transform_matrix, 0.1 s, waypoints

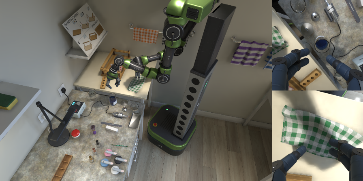R 396 151 68, -1 2 -100, -63 78 2, 49, tips 0 -33 146, 12 32 147, -12 32 147. L 417 448 178, 0 0 -100, 30 95 0, 36, tips 0 27 145, 12 -26 147, -12 -26 147. Base. Camera -340 1166 1219, 41 -55 -73, -80 -60 0
right matrix: -0.778 -0.628 -0.014 0.396 -0.628 0.778 0.018 0.151 -0.001 0.023 -1.000 0.068; gripper: 0.049; thumb: 0.000 -0.033 0.146; index: 0.012 0.032 0.147; middle: -0.012 0.032 0.147
left matrix: -0.955 0.298 0.003 0.417 0.298 0.955 -0.003 0.448 -0.004 -0.002 -1.000 0.178; gripper: 0.036; thumb: 0.000 0.027 0.145; index: 0.012 -0.026 0.147; middle: -0.012 -0.026 0.147
base: 0.000 0.000 0.000

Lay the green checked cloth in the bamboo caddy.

right matrix: -0.856 -0.518 -0.012 0.387 -0.518 0.855 0.019 0.167 0.000 0.022 -1.000 0.030; thumb: 0.000 -0.032 0.146; index: 0.012 0.033 0.147
left matrix: -0.989 0.148 -0.003 0.416 0.148 0.989 0.001 0.475 0.003 0.000 -1.000 0.188; index: 0.012 -0.025 0.147
